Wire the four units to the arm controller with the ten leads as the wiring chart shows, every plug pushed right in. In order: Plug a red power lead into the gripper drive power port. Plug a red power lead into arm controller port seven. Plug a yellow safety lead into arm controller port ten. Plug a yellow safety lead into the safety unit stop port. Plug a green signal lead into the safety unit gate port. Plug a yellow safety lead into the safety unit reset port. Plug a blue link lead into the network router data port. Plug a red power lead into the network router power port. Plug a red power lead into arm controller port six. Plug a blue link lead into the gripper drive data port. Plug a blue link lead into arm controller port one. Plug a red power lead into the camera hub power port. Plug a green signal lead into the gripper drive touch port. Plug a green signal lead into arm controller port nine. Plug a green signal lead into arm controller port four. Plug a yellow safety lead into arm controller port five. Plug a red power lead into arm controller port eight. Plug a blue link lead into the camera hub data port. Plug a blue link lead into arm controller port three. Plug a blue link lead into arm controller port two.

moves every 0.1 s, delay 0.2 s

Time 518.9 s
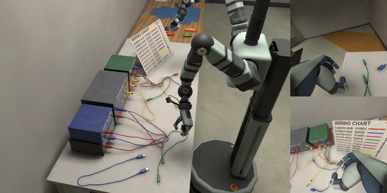C541 R549685623494555417442566548015t514520591i514559591m505536562r492534556e623612617 L540729445458588479451497587016t514481590i514441591m505464562r492466555e561627472

R505524457507491505500 L492485507507516503500t500501500i500500501m500500501r500500501
R505524457507491505500 L491485508507516503500
R505524459507492505500 L491485508507516503500e523489470
R505525459506492505500 L491485508507516502500
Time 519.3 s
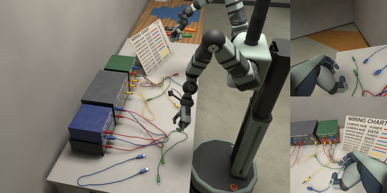C541 R551696605501563423431556546015t514520591i514559591m505536562r492534556e618608606 L536723449451587499474486596014t514480590i514442592m505464562r491466555e569619466

R505524458506491506500 L491484508507517502500
R505524458506491506500 L492484509508517502500
R505523460505492506500 L492485509508515501500
R504517469503494505500 L493488506506512501500
